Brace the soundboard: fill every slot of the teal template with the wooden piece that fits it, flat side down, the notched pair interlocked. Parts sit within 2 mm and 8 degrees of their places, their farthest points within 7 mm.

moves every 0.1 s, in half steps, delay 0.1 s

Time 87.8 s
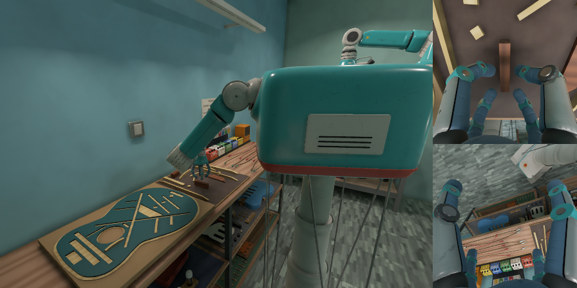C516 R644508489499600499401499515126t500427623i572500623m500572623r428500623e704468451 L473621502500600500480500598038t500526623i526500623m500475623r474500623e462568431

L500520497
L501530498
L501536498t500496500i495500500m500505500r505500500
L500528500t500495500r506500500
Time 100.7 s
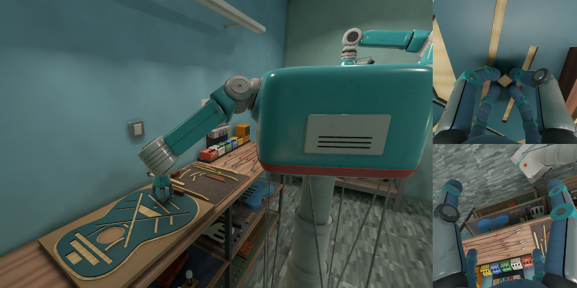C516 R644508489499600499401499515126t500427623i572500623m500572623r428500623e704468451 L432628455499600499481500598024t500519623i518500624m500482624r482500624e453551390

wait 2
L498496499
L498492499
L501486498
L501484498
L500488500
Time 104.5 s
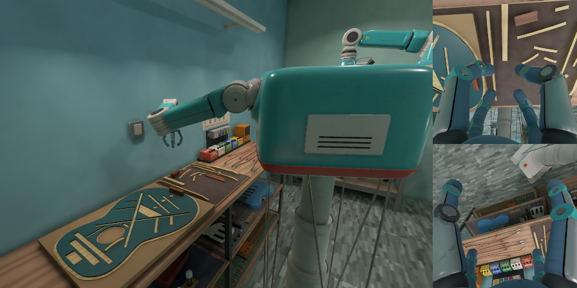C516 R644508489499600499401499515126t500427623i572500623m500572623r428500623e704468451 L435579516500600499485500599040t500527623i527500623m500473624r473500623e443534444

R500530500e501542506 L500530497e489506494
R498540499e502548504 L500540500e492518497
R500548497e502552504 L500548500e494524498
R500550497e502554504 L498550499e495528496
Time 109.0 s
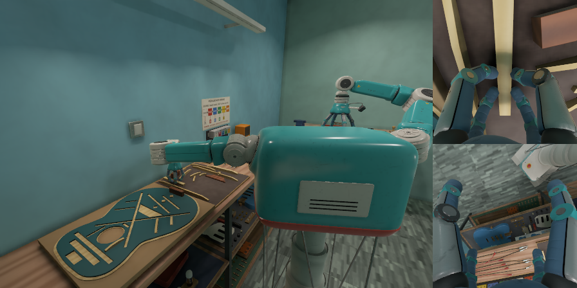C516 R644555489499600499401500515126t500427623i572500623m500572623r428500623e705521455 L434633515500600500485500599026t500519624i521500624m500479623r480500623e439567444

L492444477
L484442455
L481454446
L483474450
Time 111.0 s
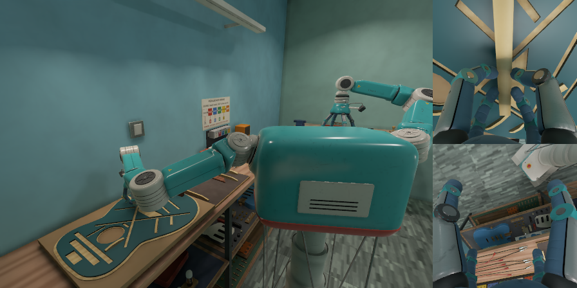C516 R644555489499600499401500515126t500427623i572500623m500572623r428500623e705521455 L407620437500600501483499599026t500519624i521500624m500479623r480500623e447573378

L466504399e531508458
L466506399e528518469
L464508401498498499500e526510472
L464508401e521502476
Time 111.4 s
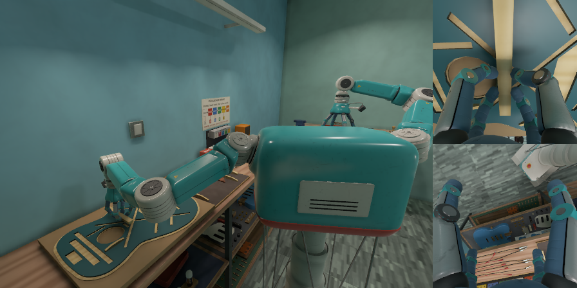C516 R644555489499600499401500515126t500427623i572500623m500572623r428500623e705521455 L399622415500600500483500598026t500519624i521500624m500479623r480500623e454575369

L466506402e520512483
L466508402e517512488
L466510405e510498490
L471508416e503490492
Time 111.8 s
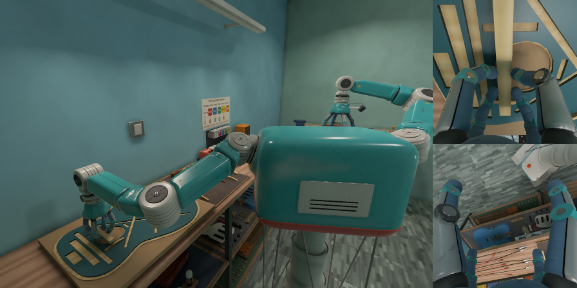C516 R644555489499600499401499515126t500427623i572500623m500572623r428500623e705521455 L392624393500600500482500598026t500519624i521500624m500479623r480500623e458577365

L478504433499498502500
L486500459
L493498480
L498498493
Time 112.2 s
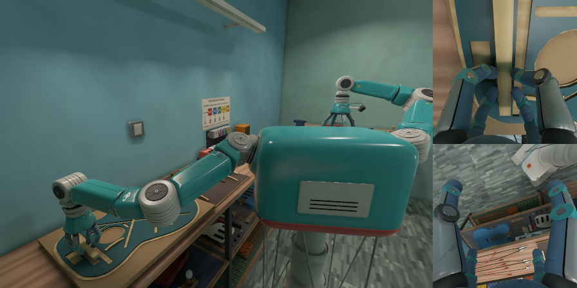C516 R644555489499600499401499515126t500427623i572500623m500572623r428500623e705521455 L388625381500600500481500598026t500519624i521500624m500479623r480500623e458575364

hold
hold
L501504498498500499500
L501510498497500498500
L503510500t500496499i494501498m501504499r503501499
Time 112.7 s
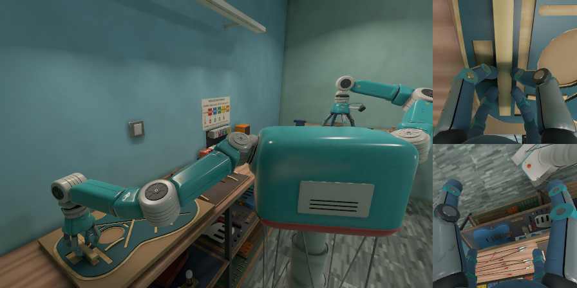C516 R644555489499600499401499515126t500427623i572500623m500572623r428500623e705521455 L388625380500600499481501598026t500519624i521500624m500479623r480500623e458574364

L502508501
L500506500
L500504500
hold
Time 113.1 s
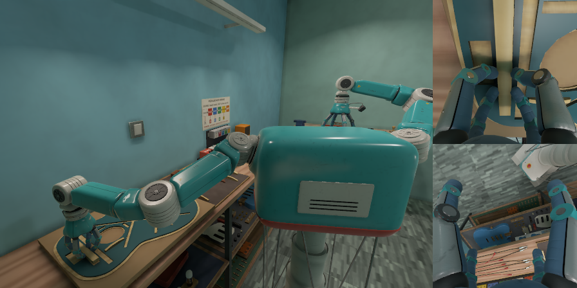C516 R644555489499600499401499515126t500427623i572500623m500572623r428500623e705521455 L388628380501600498481502598026t500519624i521500624m500479623r480500623e458575365

L500500500
L497498500
L496498502
L499498502
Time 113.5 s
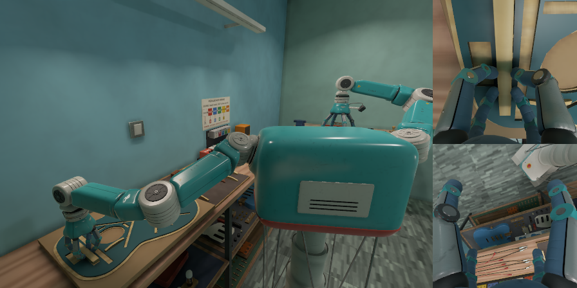C516 R644555489499600499401499515126t500427623i572500623m500572623r428500623e705521455 L388628380501600498481502598026t500519624i521500624m500479623r480500623e458576365

L500498500502502501500
hold
L500500500t500497499i495501498m501503499r502501499
Lt500499500i498500500m500501500r501500500
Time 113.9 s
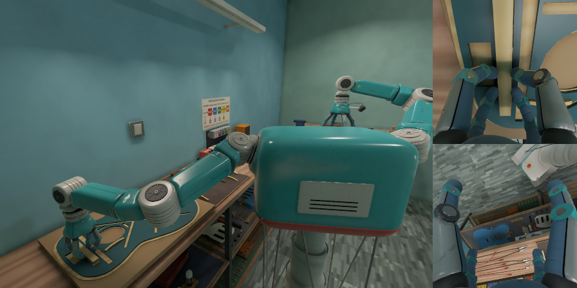C516 R644555489499600499401499515126t500427623i572500623m500572623r428500623e705521455 L388628380500600499482501598026t500519624i520500624m500479623r480500623e458576365

Lt500501500i501500500m500499500r499500500
Lt500502500i502500500m500498500r498500500
Lt500504500i503500500m500496500r496500500
Lt500505500i505500500m500495500r495500500
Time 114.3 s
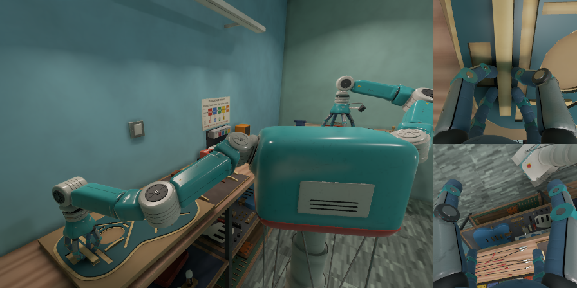C516 R644555489499600499401499515126t500427623i572500623m500572623r428500623e705521455 L388628380500600499482501598029t500520624i522500624m500478623r478500623e458576365

L500498500t500510499i507500499m500494500r494500500
Lt500509499i507500499m500497500r497500500
Lt500506499i503500499
Lt500500499i501500500
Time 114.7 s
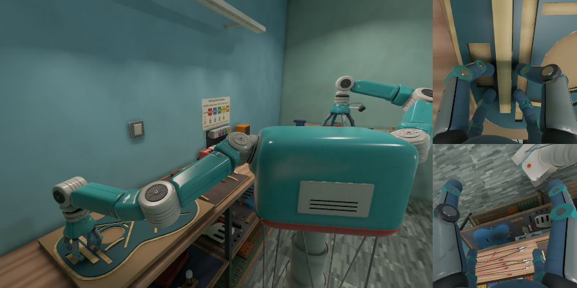C516 R644555489499600499401500515126t500427623i572500623m500572623r428500623e705521455 L388628380500600499482501598043t500529623i528500623m500473624r473500623e458576365

Lt500498500i499500500
L500494500
L500492500i499500500
L500488500t500499500i499500500
L500486500
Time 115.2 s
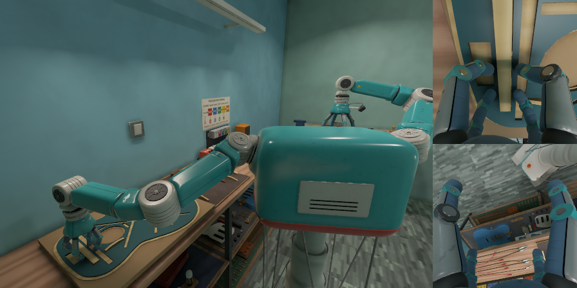C516 R644555489499600499401500515126t500427623i572500623m500572623r428500623e705521455 L388627380500600499482501598042t500528623i528500623m500473624r473500623e458575364

L500488500
L500492500
hold
hold
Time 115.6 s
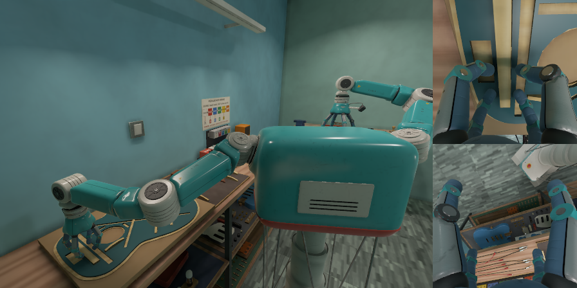C516 R644555489499600499401500515126t500427623i572500623m500572623r428500623e705521455 L388626380500600499482501598041t500527623i527500623m500473624r473500623e458574364

hold
L502492504t500496500i496500500m500506499r505500500
L506484512500504500500
L516474529500510500500t500496500i495500500m500506500
L526470549500514500500t500496500i495500500m500504500r504500500e506502495
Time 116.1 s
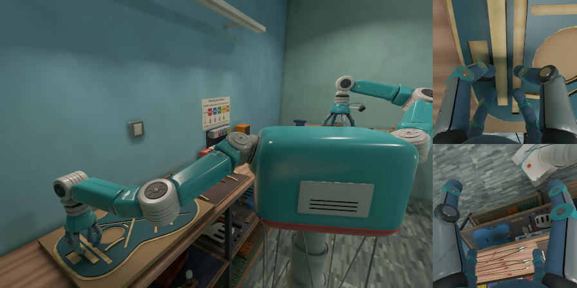C516 R644555489499600499401500515126t500427623i572500623m500572623r428500623e705521455 L389624382500600499484501599034t500524623i524500623m500477623r477500623e458574364

L534480568500516500500t500498499i497500499m500502499r503500499e506512499
L540492583501516498500t500497499i496500498m500504498r505500498
L546498589501518498500t500499500i499500500m500502500r501500500
L548498593500518500500t500498500i497500499m500503499r503500499
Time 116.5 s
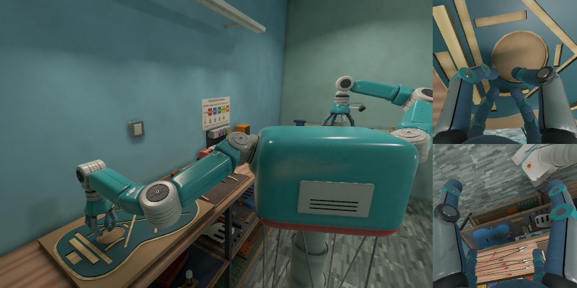C516 R644555489499600499401500515126t500427623i572500623m500572623r428500623e705521455 L397620398500600499496501600027t500521622i520500622m500481622r481500622e459575363

L546498592500516500500i498500500e491520518
L544498591501516498500t500500501i500500501m500499501r499500501
L546498592501518498500t500499500i498500500m500502500r502500500
L547496590502518501500t500501501i502500501m500498501r498500501
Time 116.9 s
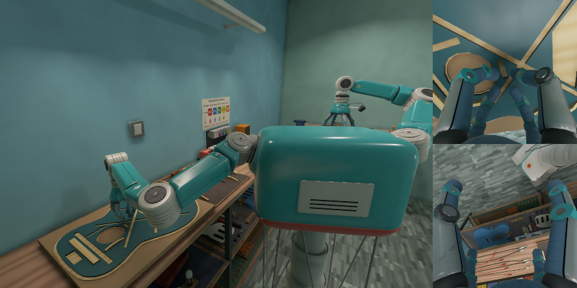C516 R644555489499600499401500515126t500427623i572500623m500572623r428500623e705521455 L407620418500600499509501600025t500520623i519500622m500482622r482500622e457578367

L547498590502516501500i501500501
L544498591501516498500m500498501r498500501e474516545
L544498591501518498500
L544498591501518498500
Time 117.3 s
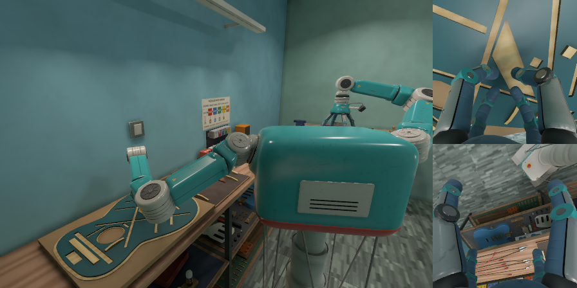C516 R644555489499600499401500515126t500427623i572500623m500572623r428500623e705521455 L417620439500600499522501597026t500520623i520500623m500481623r480500623e452580375

L546496589500516500500e466490555
L546498589500516500500e463474560
L546498589501518498500
L546498592501518498500e467474570
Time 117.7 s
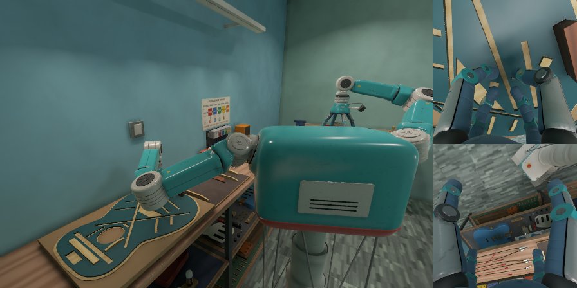C516 R644555489499600499401499515126t500427623i572500623m500572623r428500623e705521454 L427620458500600499535501594027t500520623i520500623m500480623r480500623e444578388

L548498593501516498500e468464576
L546498592502516501500e473466582
L544496591502518501500e481478586
L546496589501518498500
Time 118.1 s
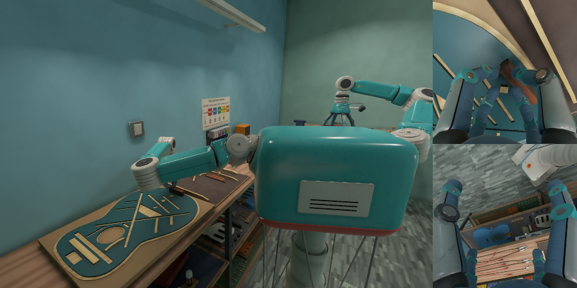C516 R644555489499600499401499515126t500427623i572500623m500572623r428500623e705521455 L437620479499600499547501588027t500520623i520500623m500480623r480500623e437572404

L547498590501518498500
L546498592501516498500
L544496591501516498500e506492595
L546496589503518500500e515512594
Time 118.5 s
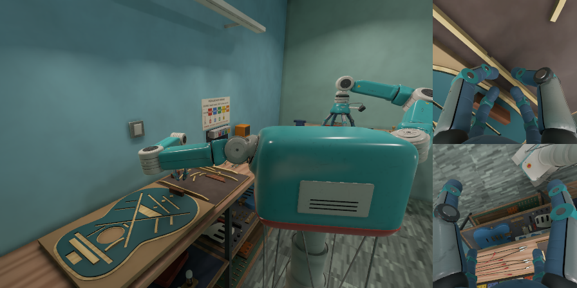C516 R644555489499600499401499515126t500427623i572500623m500572623r428500623e705521454 L447620499500600499558501582027t500520623i520500623m500480623r480500623e436567425

L546500589503518500500
L544504588503518500500
L539512574500516500500
L533520560500516500500
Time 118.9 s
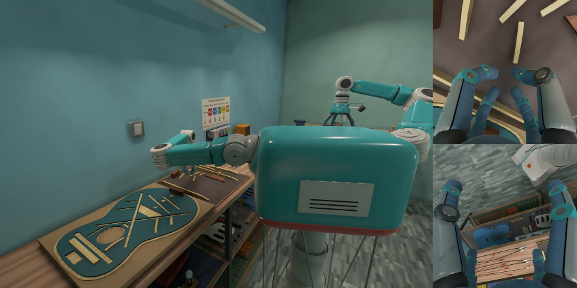C516 R644555489499600499401499515126t500427623i572500623m500572623r428500623e705521454 L456621518500600500568500573027t500520623i520500623m500480623r480500623e440571445

L519518534503512500500
L508510516503506500500
L504504505
hold
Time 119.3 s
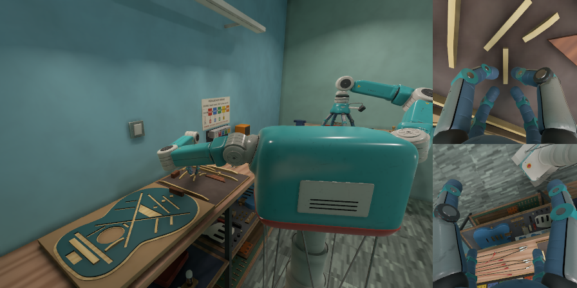C516 R644555489499600499401500515126t500427623i572500623m500572623r428500623e705521454 L460625525500600500573500568027t500520623i520500623m500480623r480500623e445576454

hold
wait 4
L498496499
hold
hold
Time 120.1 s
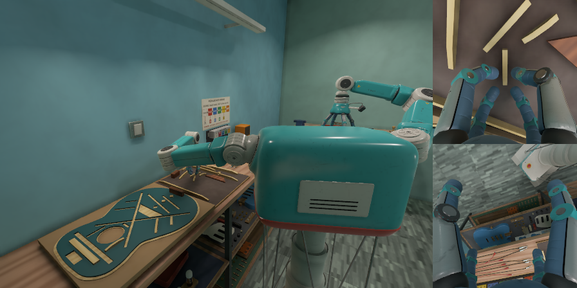C516 R644555489499600499401500515126t500427623i572500623m500572623r428500623e705521455 L460625525500600500573500568027t500520623i520500623m500480623r480500623e445576454

hold
L500508497
L500520497500502500500
L500532497
L501536498t500495500i495500500m500505500r504500500
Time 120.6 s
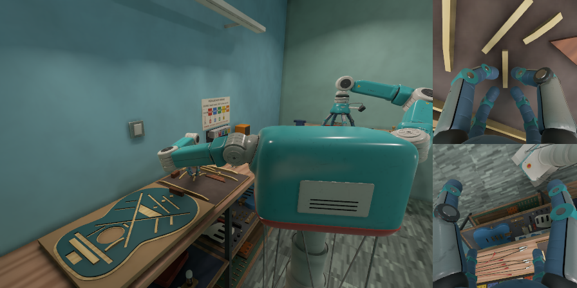C516 R644555489499600499401500515126t500427623i572500623m500572623r428500623e705521455 L460628525500600500573500568027t500520623i520500623m500480623r480500623e445577454

L501528498t500494500i494500500r505500500
L501514498m500506500r505500500
L500504497t500494500i494500500m500506500r506500500
Lt500494500i494500500m500506500r506500500
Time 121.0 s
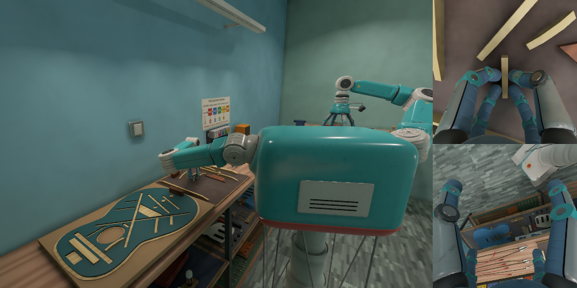C516 R644555489499600499401500515126t500427623i572500623m500572623r428500623e705521455 L460634525500600500573500568017t500515623i515500624m500485623r484500623e446579454

L500498500t500496500i494500500m500506500r506500500
Li496500498m500503498r503500498
Lt500497498i494500497m500505497r505500497
Lr504500497
Li495500497
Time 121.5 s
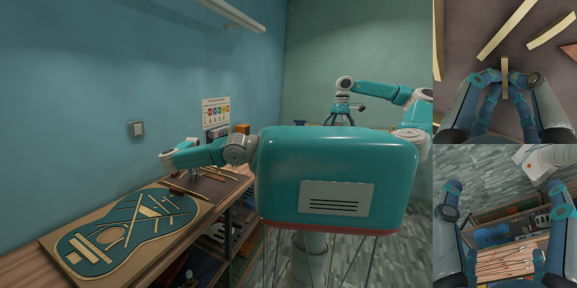C516 R644555489499600499401499515126t500427623i572500623m500572623r428500623e705521455 L460634525500600500573500568012t500513624i513500624m500487624r487500624e446580454

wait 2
L500492497
L500484497
L496466495500494500500
L493448490500486500500e490480493
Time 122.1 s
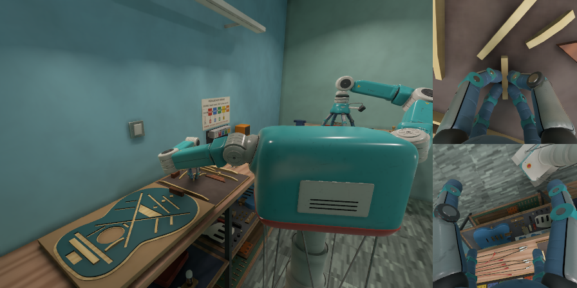C516 R644555489499600499401500515126t500427623i572500623m500572623r428500623e705521455 L460633525500600500573500568012t500513624i513500624m500487624r487500623e445579454

L482442471500472500500e482474474
L467444450500460500500e473466452
L454460431500452500500e467458430
L447478418500448500500e468458416
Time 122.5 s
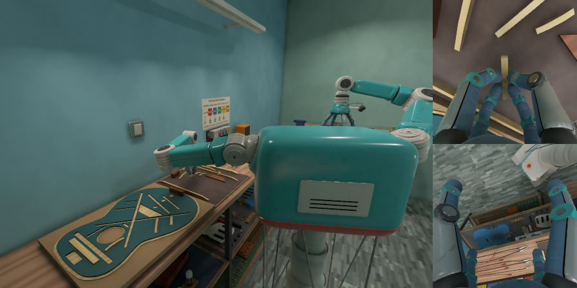C516 R644555490499600499401499515126t500427623i572500623m500572623r428500623e705521455 L456622519500600500559500581012t500513624i513500624m500487624r487500623e441573448

L444490415500450500500e476470409
L440496413500450500500e484488408
L442500411498450499500
L440500410498448499500
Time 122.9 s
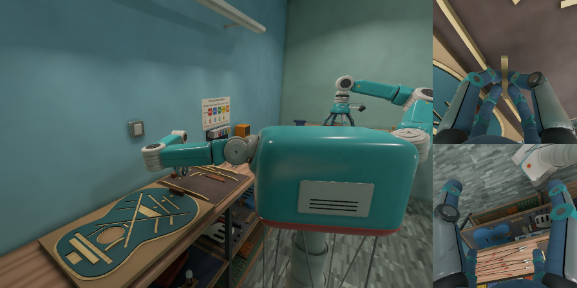C516 R644555489499600499401499515126t500427623i572500623m500572623r428500623e705521455 L444619501500600501524499597012t500513624i513500624m500487624r487500623e436567429

L440498410499448502500
L439498412499450502500
L440498413500450500500
L440498413500450500500
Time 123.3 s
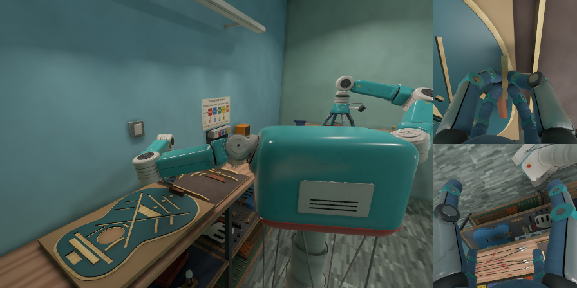C516 R644555489499600499401500515126t500427623i572500623m500572623r428500623e705521455 L431619482500600501485499599012t500513624i513500624m500487624r487500623e436570409

L442498411497450500500
L442498411497450500500
L440500413500450500500
L440502413500450500500
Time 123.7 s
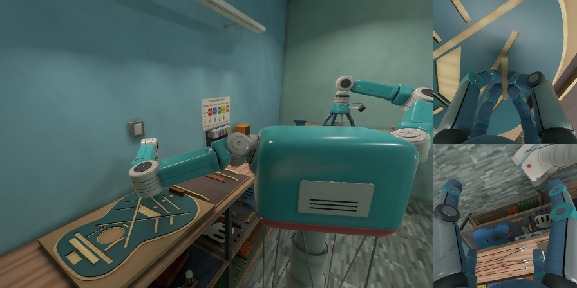C516 R644555489499600499401500515126t500427623i572500623m500572623r428500623e705521455 L418619463500600500450500586012t500513624i513500624m500487624r487500623e440572394

L442502411500450500500
L442502414499450502500
L442506414499450502500
L440508413500450500500e516506472
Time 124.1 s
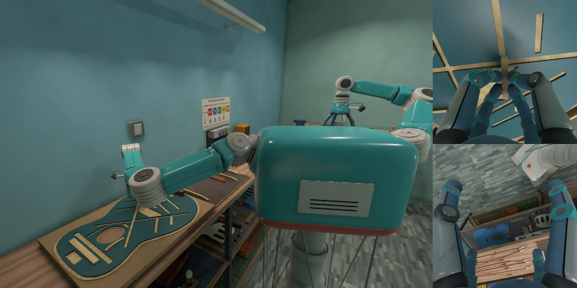C516 R644555489499600499401500515126t500427623i572500623m500572623r428500623e705521455 L405620443500600501421500561012t500513624i513500624m500487624r487500623e445573383

L442508411500450500500e514508478
L442506411500450500500e509504484
L442506414500450500500t500496498i496501498m500504498r503501499
L444506418499450502500
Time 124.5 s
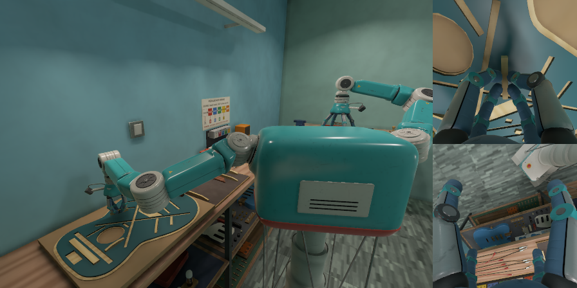C516 R644555489499600499401499515126t500427623i572500623m500572623r428500623e705521455 L392622424500600501404500527012t500513624i513500624m500487624r487500623e448574378

L451506428497450500500
L460504443500454500500
L477502468500468500500
L489500484499482502500
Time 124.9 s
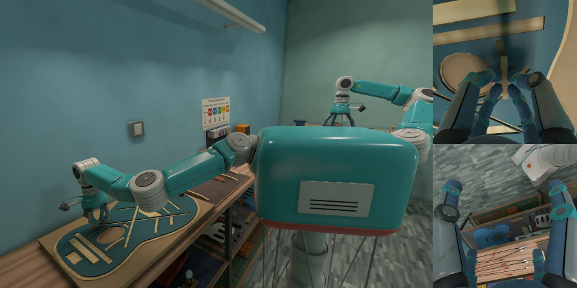C516 R644555489499600499401499515126t500427623i572500623m500572623r428500623e705521455 L382623408500600501400500490012t500512624i513500624m500487624r486500624e447573378

L496498495499492502500
L500498497
hold
hold
hold
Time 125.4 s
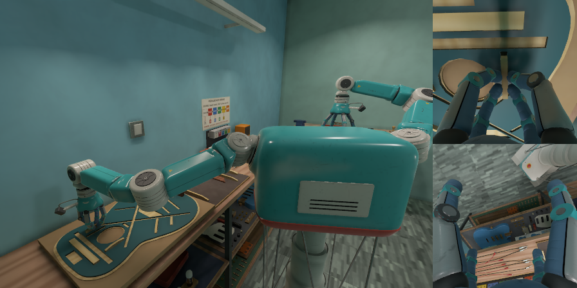C516 R644555489499600499401500515126t500427623i572500623m500572623r428500623e705521455 L380624406500600500402500482012t500512624i513500624m500487624r486500624e447573378

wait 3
L500506500507500498500
L501512498512500494500
L501514498511500496500
L500510500
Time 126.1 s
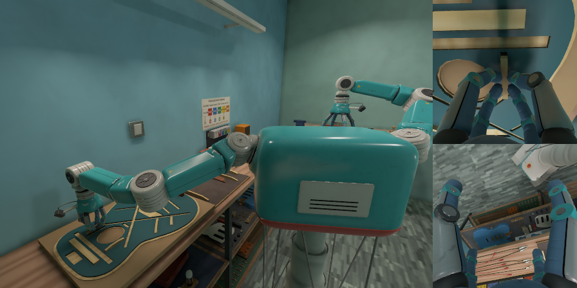C516 R644555489499600499401499515126t500427623i572500623m500572623r428500623e705521455 L381625406502600505402503482012t500512624i513500624m500487624r486500624e447574379

L500508500
hold
L500502497
Lr504501498
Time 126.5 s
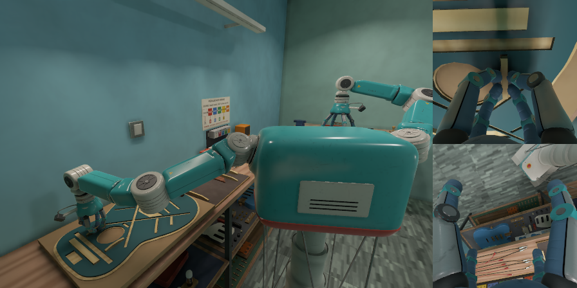C516 R644555489499600499401500515126t500427623i572500623m500572623r428500623e705521455 L381627406502600507402504482012t500512624i513500624m500487624r486500624e448575379

L500498497
L498498499
L498500499496500502500
L502502501491500506500
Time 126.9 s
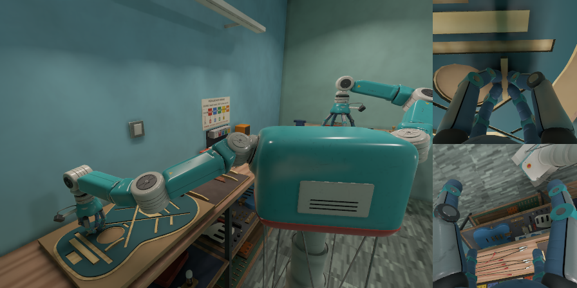C516 R644555489499600499401500515126t500427623i572500623m500572623r428500623e705521455 L380628406502600507402504482012t500512624i513500624m500487623r487500623e447575379

L503502502491500506500
L502500501495500504500
hold
L500498500
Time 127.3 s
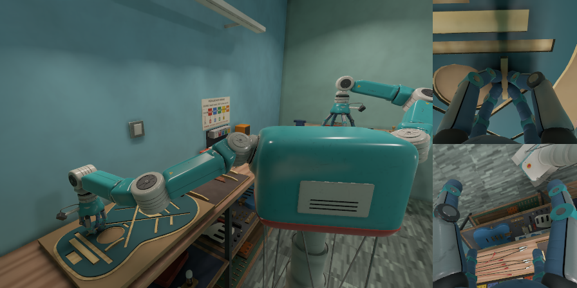C516 R644555489499600499401499515126t500427623i572500623m500572623r428500623e705521455 L381628406499600501402499482012t500512624i513500624m500487623r487500623e448575378

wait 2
Lt500498499i498500499m500502499r502500499
L500496500t500501500i499500500m500501500r501500500
Lt500502500i502500500m500498500r498500500
L500496500t500503500i503500500m500497500r497500500
L500492500t500504500i504500500m500496500r496500500
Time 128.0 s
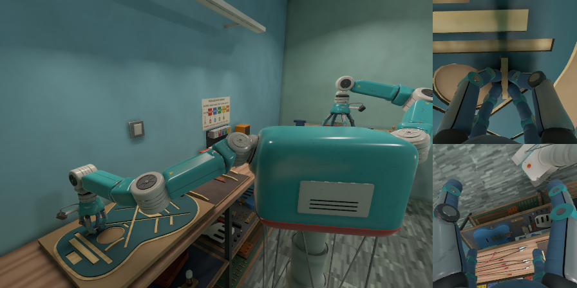C516 R644555489499600499401500515126t500427623i572500623m500572623r428500623e705521455 L381628406499600501402499482015t500514624i514500624m500486624r486500624e448575378

L500484500t500499500i500500499m500499500r499500500
L500472500t500507500i507500500m500493500r492500500e497494500
L500464503t500515500i515500500m500485500r485500500
L506472515i515500500
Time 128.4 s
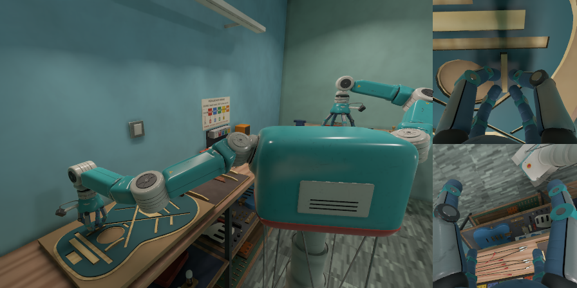C516 R644555489499600499401500515126t500427623i572500623m500572623r428500623e705521455 L381624407499600501402499482023t500518624i518500623m500482624r481500623e448574378

L513486530500498500500
L520494553498496499500t500504499
L528498576498496499500
L532498591500496500500
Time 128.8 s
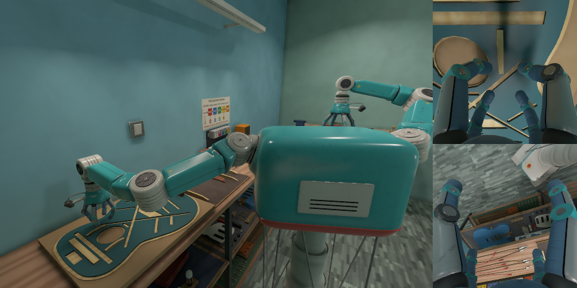C516 R644555489499600499401500515126t500427623i572500623m500572623r428500623e705521455 L384621415499600500402499480048t500531623i531500623m500469624r469500624e447573379

L535498596500496500500e489522534
L537498600500496500500m500500499e486520542
L536498599500496500500
L537498598501496498500
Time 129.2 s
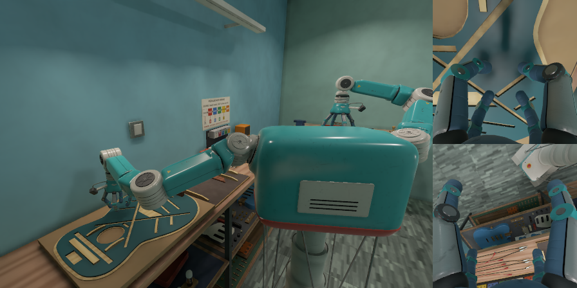C516 R644555489499600499401499515126t500427623i572500623m500572623r428500623e705521455 L392621437499600500403499477049t500531623i531500623m500469623r468500624e444577386

L538498599501496498500
L537498600500496500500e481496556
L536498599500496500500e480484557
L537498598501496498500
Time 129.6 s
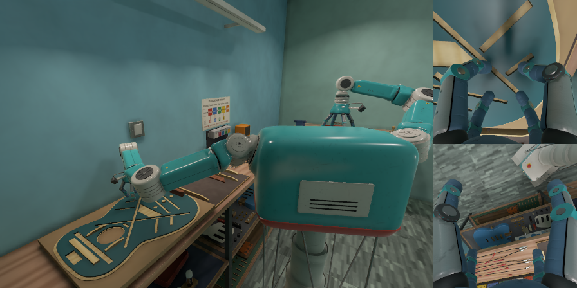C516 R644555489499600499401500515126t500427623i572500623m500572623r428500623e705521454 L400621459499600500403499474049t500531623i531500623m500469623r468500624e440577397

L537496598501496498500
L534498598500496500500
L536498599500494500500
L538496599
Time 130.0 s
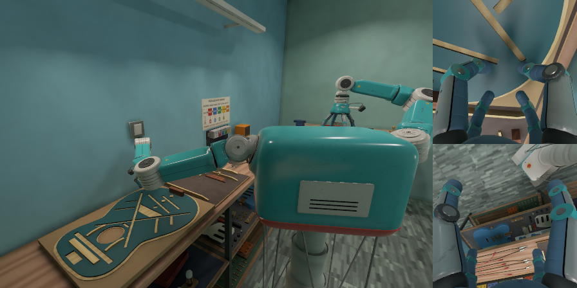C516 R644555489499600499401499515126t500427623i572500623m500572623r428500623e705521454 L408621480499600500404499471049t500531623i531500623m500469623r468500624e437575412

L537496598503496500500
L534498598503496500500e510506587
L534498598500496500500e518512593
L538498599500496500500
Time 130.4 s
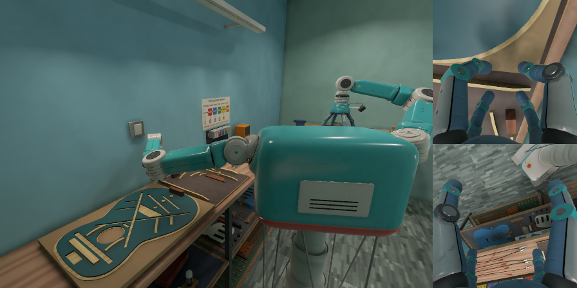C516 R644555489499600499401499515126t500427623i572500623m500572623r428500623e705521454 L415621502500600500405500468049t500531623i531500623m500469623r468500624e438574431

L538498599500496500500
L537496600501496498500
L536496595503496500500
L532496581502496501500
